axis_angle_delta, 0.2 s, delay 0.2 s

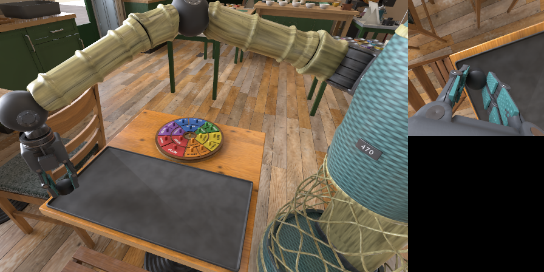R 957 -275 824, 1 0 -100, -96 -28 -1, 39. Base. Camera 742 229 1299, -30 -74 -61, -93 36 3

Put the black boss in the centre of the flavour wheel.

position: -8.2 -3.2 2.0; rotation: 0.41 0.91 -0.03 0.3; gripper: 3.0
base: 0.0 0.0 0.0
